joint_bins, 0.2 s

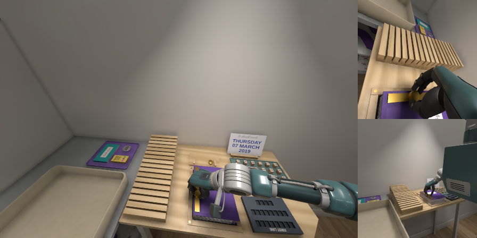R joints 77 64 -96 135 56 -47 27, 389 -80 77, 1 0 -100, 60 80 0, 18, tips 16 30 124, 23 62 125, 6 62 124, -10 43 56, -22 42 51. Torso joints 646. Base. Camera 141 -4 608, 84 0 -55, 0 -100 0

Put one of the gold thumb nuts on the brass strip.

124 127 131 132 113 120 152 7 128 129 127 128 128 128 128 128 128 128 128 128 128 128 128 128 128 128 128
